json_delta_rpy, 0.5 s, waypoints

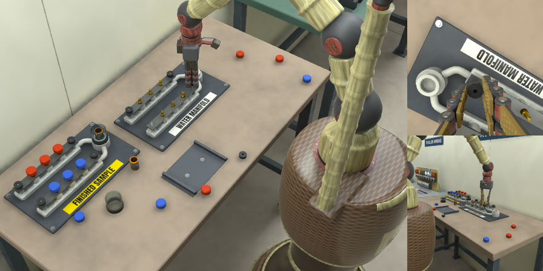R 620 35 975, 0 0 -100, -63 78 0, 23. Base. Camera -358 1042 2297, 44 -48 -76, -74 -67 0

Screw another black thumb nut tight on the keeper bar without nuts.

{"arm": {"position": {"x": 0.4, "y": 0.6, "z": -14.9}, "rotation": {"roll": 0.2, "pitch": -0.2, "yaw": -14.8}, "grip": 0.00}, "base": {"forward": -0.1, "left": 0.0, "turn_left": 0.0}}
